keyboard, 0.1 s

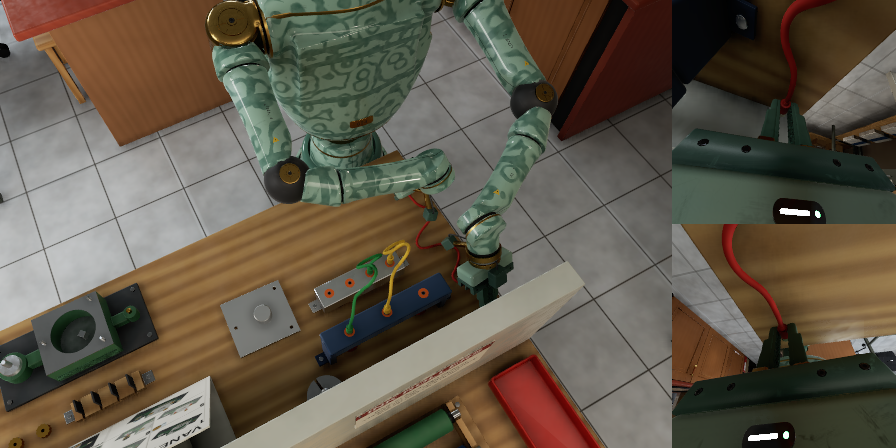R 135 1147 694, -19 90 40, -87 4 -50, 12. L 303 1152 400, 20 87 -46, 83 11 55, 12. Base. Camera 1185, -2 89 46, 100 2 0

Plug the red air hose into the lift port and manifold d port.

R> r10 s7 k2 q1 l2 x12 L> a2 r10 w4 q3 j3 x12
